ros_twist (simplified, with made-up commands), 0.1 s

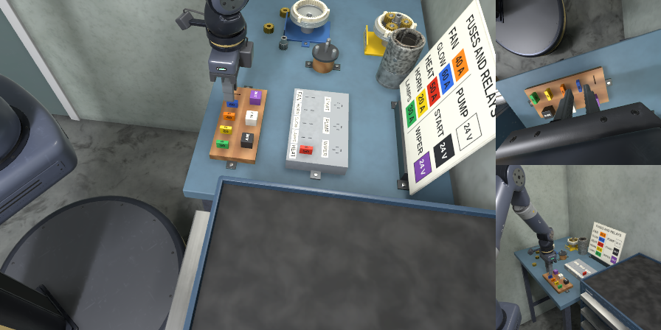R 460 -186 64, 0 0 -100, 85 53 0, 22. Base. Camera 86 -571 605, 40 37 -84, 66 -75 -1

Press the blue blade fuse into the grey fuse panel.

twist: {linear: {x: 0.009, y: -0.004, z: -0.013}, angular: {x: 0.00, y: 0.00, z: 0.00}}
gripper: {position: 0.022}
cmd_vel: {linear: {x: 0.000, y: 0.000}, angular: {z: 0.00}}
